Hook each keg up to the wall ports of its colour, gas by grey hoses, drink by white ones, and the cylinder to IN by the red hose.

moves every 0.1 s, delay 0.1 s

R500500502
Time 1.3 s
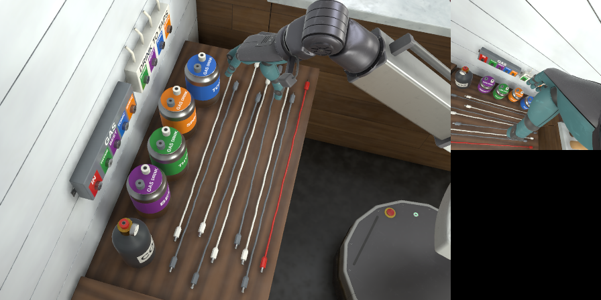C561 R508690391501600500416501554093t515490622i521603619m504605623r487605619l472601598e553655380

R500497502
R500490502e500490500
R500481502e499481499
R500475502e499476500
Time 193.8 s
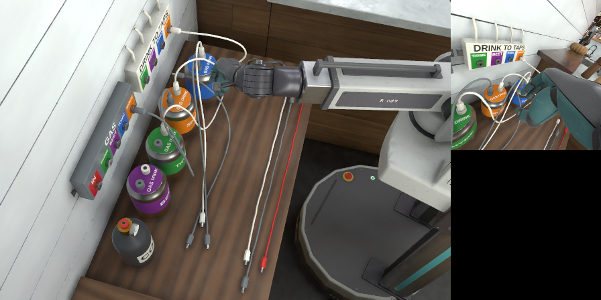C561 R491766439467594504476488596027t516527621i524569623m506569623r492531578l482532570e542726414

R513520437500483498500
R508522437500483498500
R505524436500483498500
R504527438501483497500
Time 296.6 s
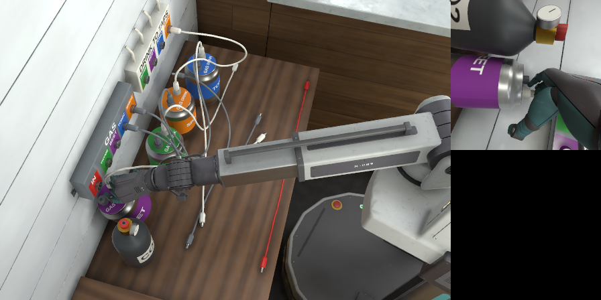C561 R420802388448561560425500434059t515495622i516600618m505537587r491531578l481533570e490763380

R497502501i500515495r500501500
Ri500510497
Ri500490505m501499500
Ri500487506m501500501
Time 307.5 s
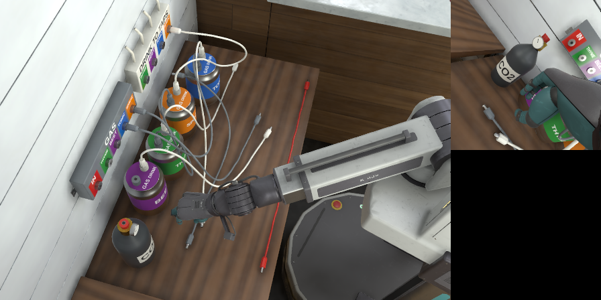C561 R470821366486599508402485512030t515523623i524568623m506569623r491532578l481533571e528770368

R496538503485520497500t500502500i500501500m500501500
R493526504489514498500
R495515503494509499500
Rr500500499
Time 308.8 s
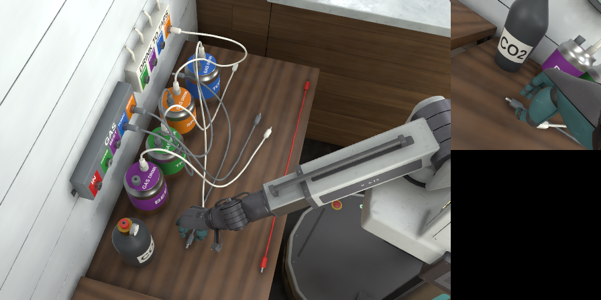C561 R468844363490599491407494536028t515526622i524569623m506569623r491531578l482532570e522786366

R499510500
R499506500
R500503501
hold
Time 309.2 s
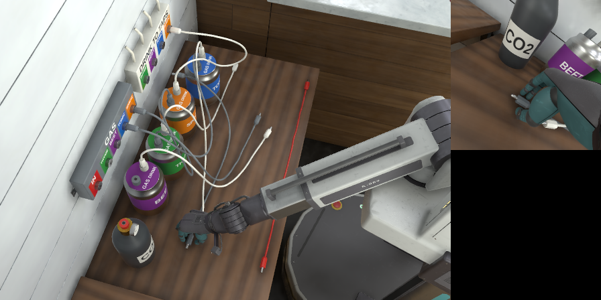C561 R468848362490599490407494535028t515526622i524569623m506569623r491531578l482532570e522789366

hold
Rt499500500
Rt499502500i500496500m500498500
R500501501500501500500t499505500i500493500m500495500
R500501501500502500500i500493499
Rt500505500i500493499m500495500
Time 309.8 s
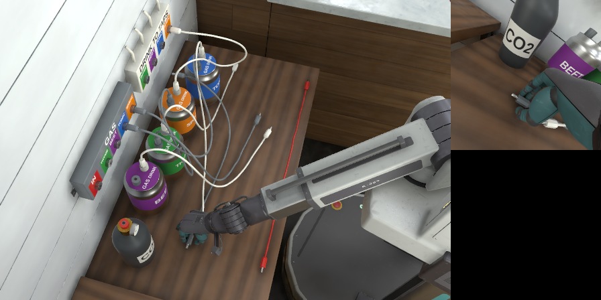C561 R468848362490599491407494536021t515529622i524564623m506565623r491531578l482532570e522789366

Rt500505500m500495500
R499500502t500505500m500495500
Rt500500499i500503501m500495500
Rt501509497i499496499m500497498r500500498
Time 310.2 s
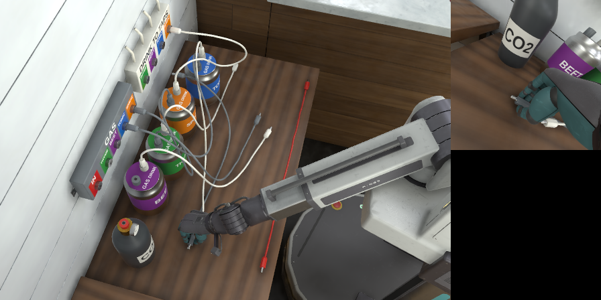C561 R468848363490599491407494537014t515531623i524560622m506561623r491531578l482532570e522789366

Rt501517493i498492498m500493496r500499496l501499496
Rt502524490i498488496m500490494
Rt502522491r500499496l502499496
Rm499489495r500499496l502500496
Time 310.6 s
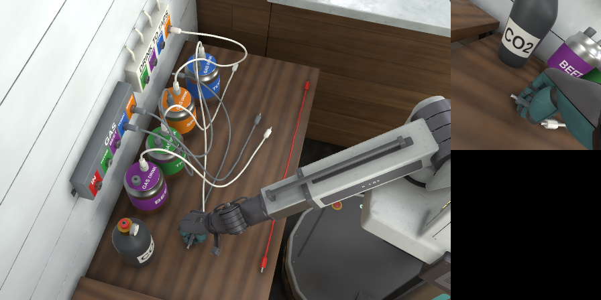C561 R468848363490599491407494537012t515533621i523559622m507560622r492530575l482531567e522789366

Ri498489497r500499496l502500496
R500499500r500499496l501499496
R505496497500499500500r500499496l500499496
R510491492500498500500
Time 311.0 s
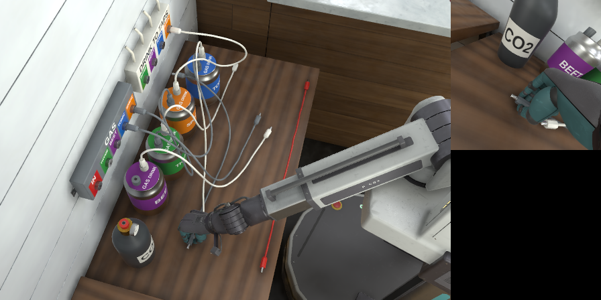C561 R468848362490599491407494537012t515533622i523559622m506560622r492529571l484531562e523788365

R517481479500495502500t502522491r500499496l500500497
R520472465501491503500m499490496r500499496
R515466451503487505500
R507465443506484506500r500500497l500501499
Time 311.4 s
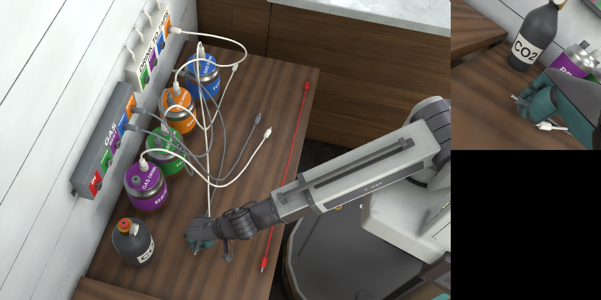C561 R475838351487599491404490528012t515533622i523559622m506560622r492528567l483530558e531780357

R503464439508482508500
R502464439509481509500
R502463440510481510500r500501498
R501462445512482510500
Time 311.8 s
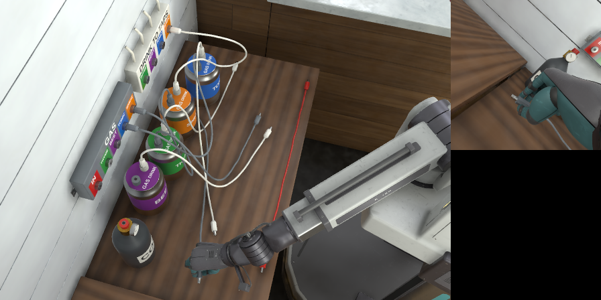C561 R476823325477597500403477500012t515533622i523559622m505560622r492528565l483531557e536771338

R497463471514486511500
R490464502516491512500
R483470533518495511500
R478476552521499510500
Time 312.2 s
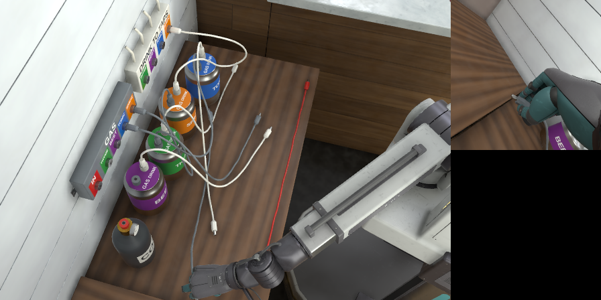C561 R473807317461591516409465476012t515533622i523559622m505560622r492529565l483531557e537764335

R474480560523501509500
R471481561525502508500
R469482560527502508500
R467483559529502507500
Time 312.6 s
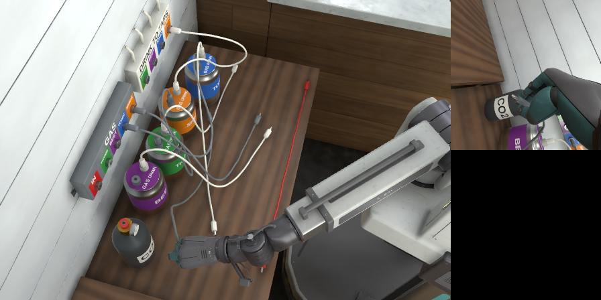C561 R462798342451575545413465464012t515533622i523559622m505560622r492529565l483531557e530762345

R465485558531502506500
R464486556532502505500
R464488553532503503500
R465489551531503502500
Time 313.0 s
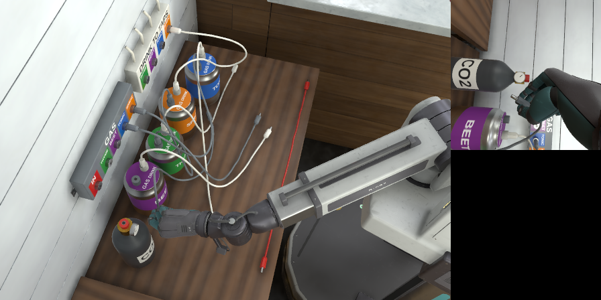C561 R447791367448544573415478452012t515533622i523559622m505560622r492529565l483531557e518765355

R468490546529503502500
R471491541526503501500
R478494530519502500500
R487497519512501500500
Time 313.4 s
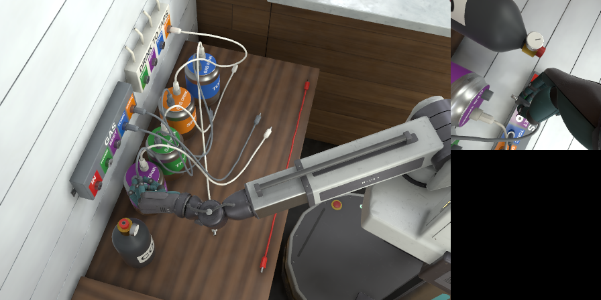C561 R434785385451512586413497451012t515533622i523559622m505560622r492529565l483531557e506770362

R495499509
R498500504
hold
hold
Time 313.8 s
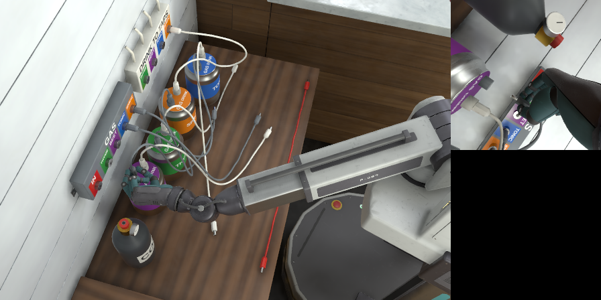C561 R432784388451506587413500451011t515533622i523559622m505560622r492529565l483531557e504771364

R500500501
hold
hold
R498508505
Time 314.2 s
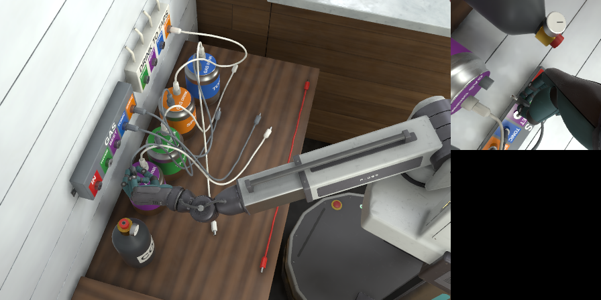C561 R432784388451506587413500451011t515533622i523559622m505560622r492529565l483531557e504771364

R497517508499500500500
R496522509
R497522507498500500500
R498517505
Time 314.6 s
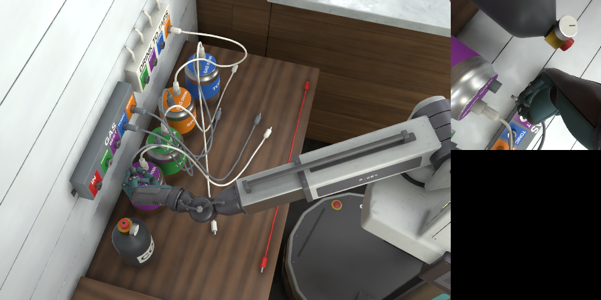C561 R431792391451507587413500451011t515533622i523559622m505560622r492529565l483531557e503777366

R499510503
R500505502
R500502501
hold
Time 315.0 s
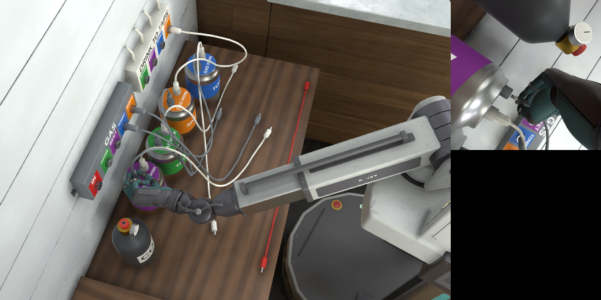C561 R431796391451507587413499451011t515533622i523559622m505560622r492529565l483531557e503780366

hold
hold
Rt501522491r500500498
hold
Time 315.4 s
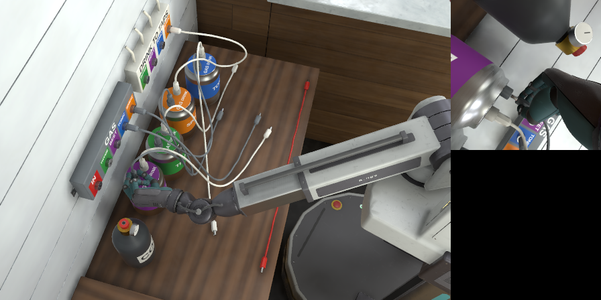C561 R431796391451508587413499451011t515533622i523559622m505560622r492529565l483531557e503780366

hold
R499500501500500502500
R499500501500500504500
R500502501500500503500
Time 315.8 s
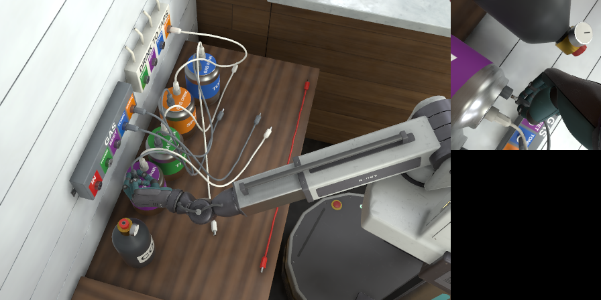C561 R431796391451507587413497451011t514533622i523559622m505560622r492529564l483531557e502781366

R500504502
R500505502
R499504501
R500503501500500500500
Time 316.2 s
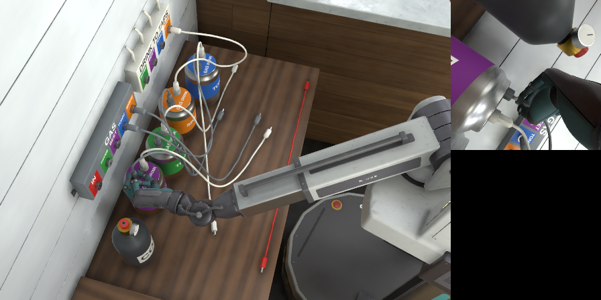C561 R431797391451505587413496451011t514533622i523559622m505560622r492529564l483531557e502783366

hold
hold
hold
R500504501498500499500
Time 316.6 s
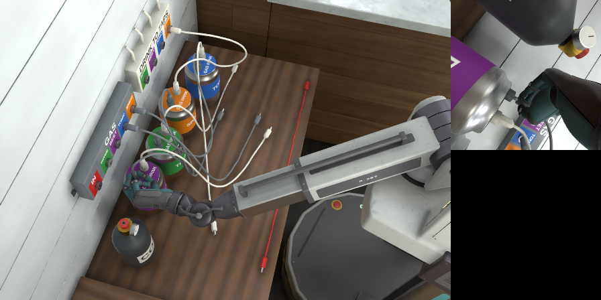C561 R431797391451505587413496451011t514533622i523559622m505560622r492529564l483531557e502783366

R500506502496500498500
R500508502
R500508502t504521492
R501506502
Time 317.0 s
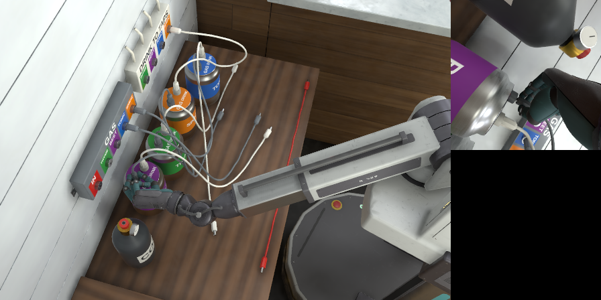C561 R431799391451508587413495451011t512533621i523559622m505560623r492529564l483531557e502784366

hold
R500504502
hold
Rt505516494i499492497m500492496
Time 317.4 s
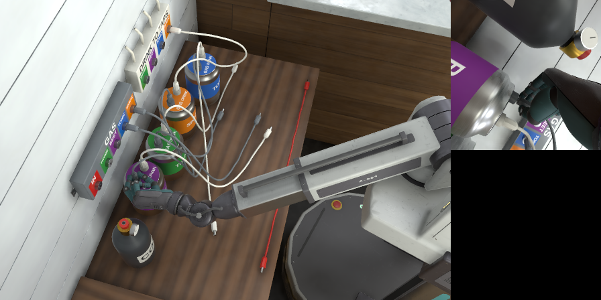C561 R431800391451508587413495451011t512533621i523559622m505560623r492529564l483531557e502784366

R500502503t502506498i500497499m500497499r500500499
R500501503t500499500i499500500m500501500r500500501
R500500503i499500500r499500500
R500499503t500499500i499500500m500501500r500500499
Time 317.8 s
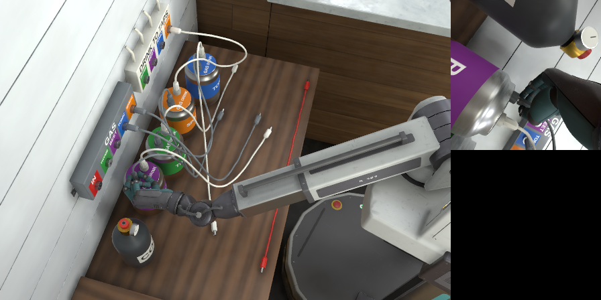C561 R431800391451509587413495451015t511532622i522561622m505562623r492529565l483531557e502784367

R500498502t501499500i501500500r500500499
R500497502t501497500i501502500m500503500
R500490503501500498500t500496500i500503500
R500485504502500496500t500498500i500503500
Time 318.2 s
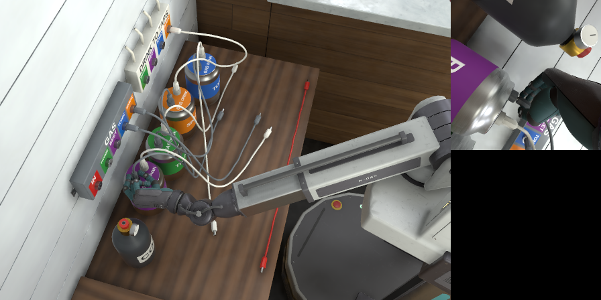C561 R431798392451509587413497451020t512529622i523563623m505564623r492529564l483531557e502782367

R500488503t501500500i500503500r500500503l500499504
Rt502501500m501501500r500499505l500500504
Rt502501500r499502509l500500509
Rr499502507l500500505
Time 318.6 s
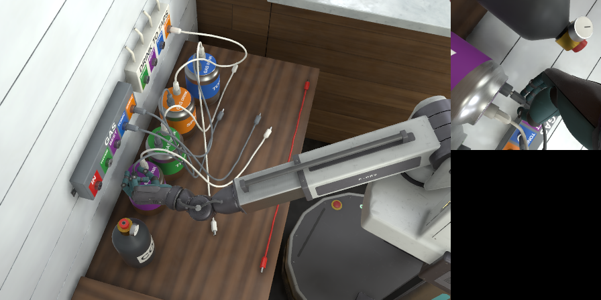C561 R431795392451509587413499451022t513529622i523565623m506565623r492528570l483531561e502778367

Rt502502500i501499500m500498500r499503508l499502509
Rt501505500i501496500m500495500
Rm500495500
Rt500504500i500496499m500495500
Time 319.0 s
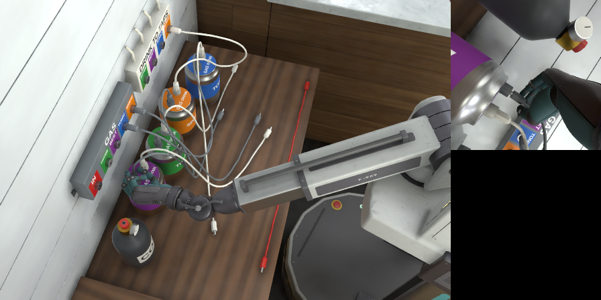C561 R431795392451509587413499451016t515532622i524563623m506562623r491531578l482532569e502778367

Rt500504500i500496499m500495500
Rt500499500i500501500m500495500
Ri499502500m500495500
Rm500495500
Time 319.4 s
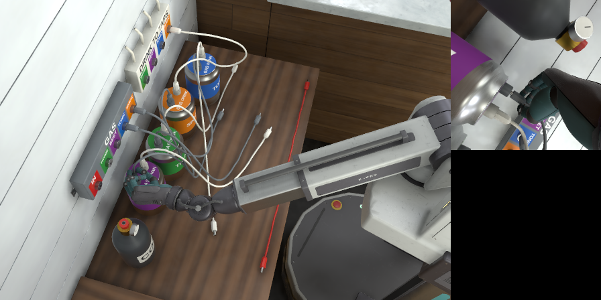C561 R431795392451509587413499451012t515532622i524563623m506556623r491531578l481533570e502778367

Rm500494500
Ri500502500m500494499
Rt501502500m500498499
Rt502518494i499493499m499491495r500499498l501499499
Rt505534483i498483495m498482489r500499496l501499497
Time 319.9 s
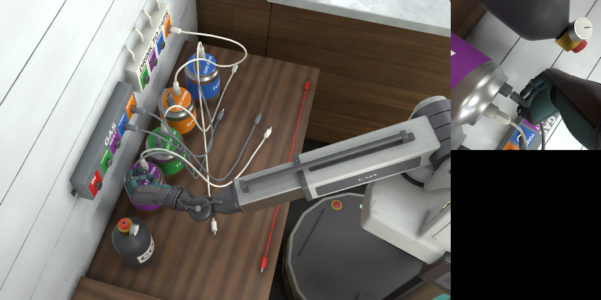C561 R431795392451509587413499451013t515532622i523565623m506553624r491531578l481533570e502778367

Rt506537479i498482494m498480487l502499496
Rt506532483i498486495m498481489r500499496l502500496
Rr500499496l502500496
Rt506532483r500499496l501499496
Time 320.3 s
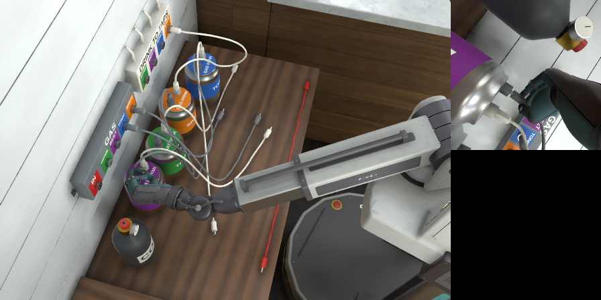C561 R431795393451509587413499451005t514536621i523560622m506552623r491530575l483532566e502778368

Rt506534481i498484495m498480488r500499496l501499496
Rt507538477i498481494m497477486r500499496l500499496
Rt508542473i497479492m497475484r500499496l500500497
Rt509544470i497477491m497474483r500499496l500500497
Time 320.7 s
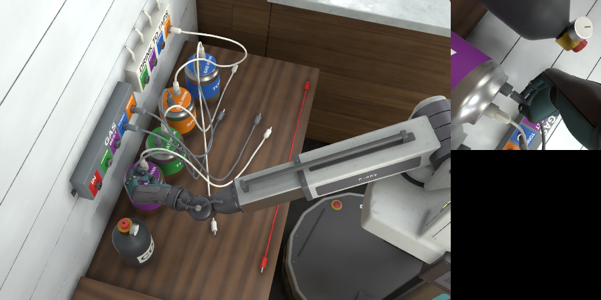C561 R431795392451509587413500451005t514536621i523560622m506552623r492529570l483531560e502778367

Ri498477491m496473483r500500496
R499500501500500500500i502477491r500500496
R499502500m496473482
R499504500t509546469i500476491r500500497
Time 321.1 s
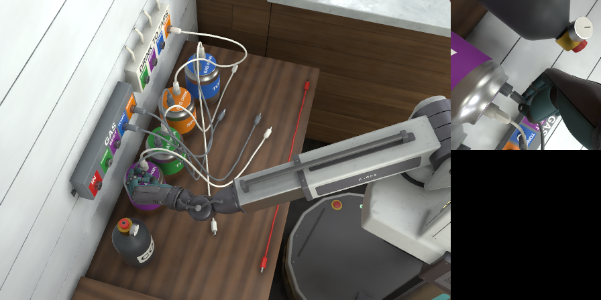C561 R431795392451509587413500451005t514536621i520559622m507551624r492528566l483531557e502778367

R499506500
R499508500
R499511500
R500512499
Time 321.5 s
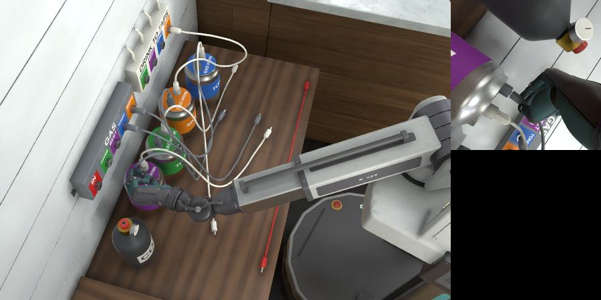C561 R431795392451508587413500451005t514535622i522559622m507551624r492528565l483531557e502780367

R500513499
R500511500
R500510500
R500508500
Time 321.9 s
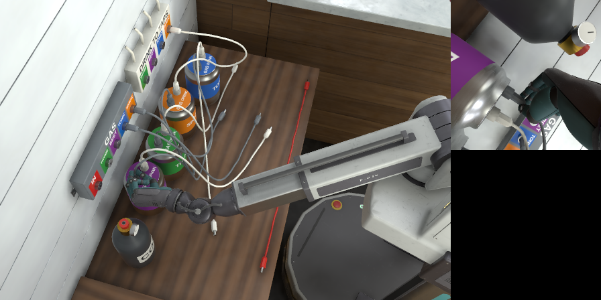C561 R430796392451507587413500451004t513535622i522558622m506551624r492528565l483531557e501781367

R500505500t510547468i497476490m496472481r500501498
R500503501
hold
hold
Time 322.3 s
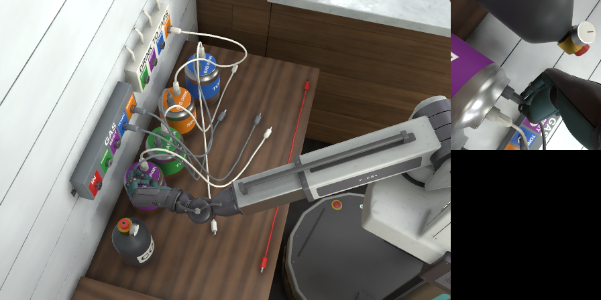C561 R430796392451508587413500451004t513535622i522558622m506550624r492529564l483531557e502780367

hold
R500502501t509544472i498479491m497476484r499500500l500500502
R500501501t505526488i500491497m499493494r499500503
R500500502t502501499i501505501m500511499r500501506l500500507
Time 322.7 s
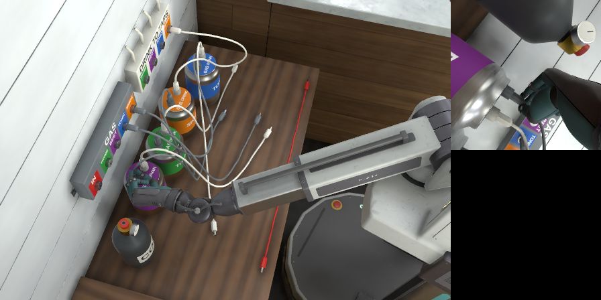C561 R430796392451508587413500451005t513535622i523559622m506551624r492529565l483531557e502780367

Rt502491500i500510501m500518500r500502511l500501509
R500499501t502489501i501510501m500517499
R500499500t502489500i500507500m500510499r499502507
R502499499t500496500i500502499m500502499l500501505
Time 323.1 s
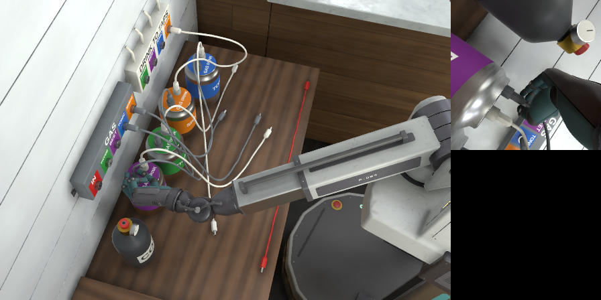C561 R430796392451509587413500451027t515527622i524569624m506569623r492531576l482531566e502779367

R503498497t499500500i500499499
R505497493t500502500
R506496490
R506496490t500501500
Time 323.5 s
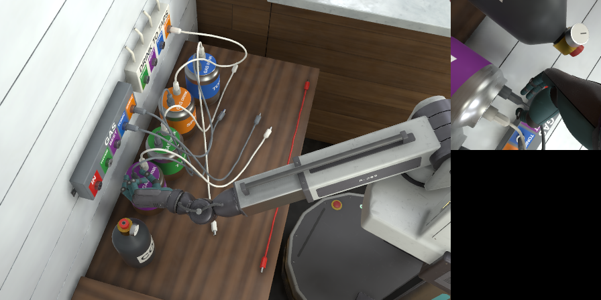C561 R432795389451509587413500451028t515526622i524569623m506569623r491532579l482532570e504778364

R506497492
R503498495
R501499499
hold
